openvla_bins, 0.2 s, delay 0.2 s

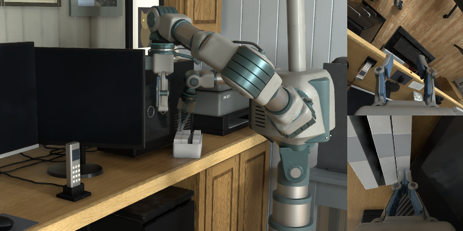R 29 51 2326, -23 92 33, -97 -25 1, 0. L -31 -30 1431, -2 98 19, 10 19 -98, 50. Base. Camera 1405, 1 -98 -19

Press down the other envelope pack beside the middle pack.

134 117 121 128 128 129 106 128 128 128 128 128 128 134 128 128 128
